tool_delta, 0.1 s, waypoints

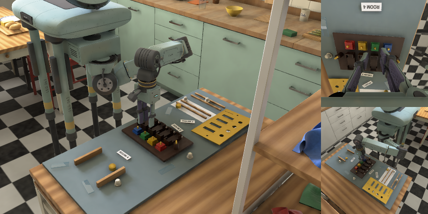R -40 667 986, -1 100 -1, -72 0 69, 31. Base. Camera 770, 1 53 85, 100 -1 0

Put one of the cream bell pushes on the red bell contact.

R490438496500499489500 B500500500
